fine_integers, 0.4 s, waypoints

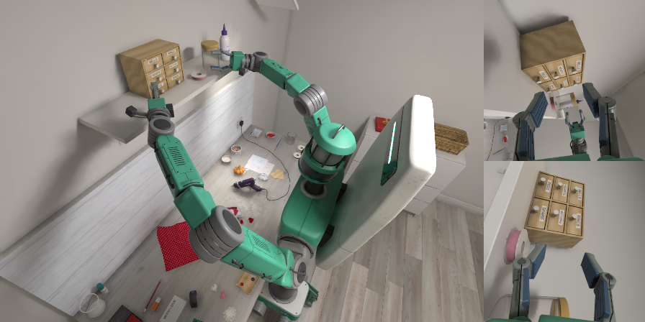R 638 -227 970, 73 67 9, -6 -6 100, 53. L 639 126 970, 72 -69 8, -9 3 100, 53. Base. Camera 20 653 1386, 33 -64 -70, -87 -48 3
63766,-22659,97037,7253,16396,17982,5342,63939,12590,96980,14176,5680,6782,5320,0,0,0

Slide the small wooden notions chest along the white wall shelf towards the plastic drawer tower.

68671,-20123,98563,5626,15696,17303,5342,68675,11832,98607,13753,4906,8093,5321,2,-10,2
